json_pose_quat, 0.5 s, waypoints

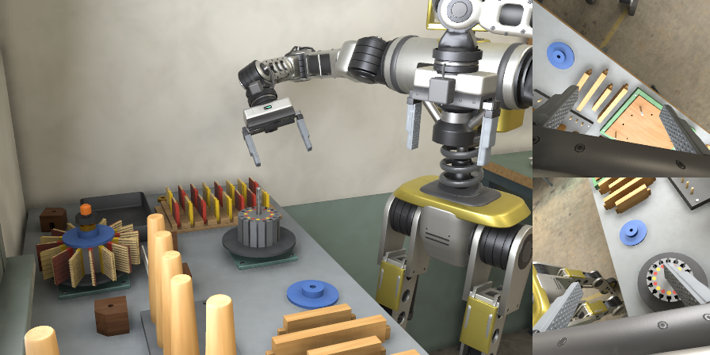R 296 -268 234, 20 67 -72, 83 -50 -24, 110. L 369 164 347, 0 0 -100, 0 100 0, 110. Base. Camera 1144 577 585, -65 -69 -32, -73 69 0
{"right": {"position": [0.296, -0.268, 0.234], "rotation": [0.273, -0.828, -0.417, -0.257], "gripper": 0.110}, "left": {"position": [0.369, 0.164, 0.347], "rotation": [0.000, -0.001, 1.000, -0.001], "gripper": 0.110}, "base": [0.000, 0.000, 0.000]}

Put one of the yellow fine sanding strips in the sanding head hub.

{"right": {"position": [0.222, -0.407, 0.145], "rotation": [0.047, -0.842, -0.531, -0.079]}}
